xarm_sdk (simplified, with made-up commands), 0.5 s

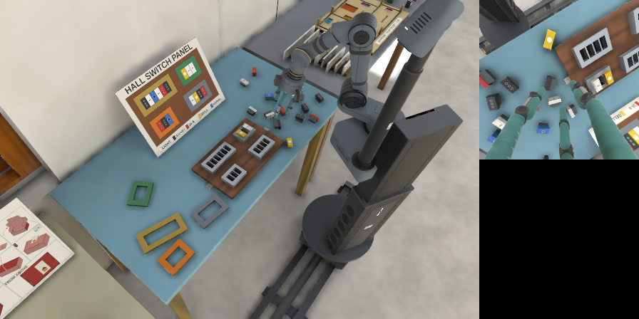R 338 336 1065, 2 22 -98, -67 72 14, 61. Base. Camera -592 906 2219, 53 -22 -82, -36 -93 1
arm.set_servo_cartesian([338.4, 335.7, 1064.6, 171.6, 9.3, -138.4])
arm.set_gripper_position(405)
base.move(0.0, 0.0, 0.0)

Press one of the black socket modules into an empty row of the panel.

arm.set_servo_cartesian([335.8, 305.1, 1017.4, 174.7, 9.2, -136.9])
base.move(-0.1, 0.0, 0.0)
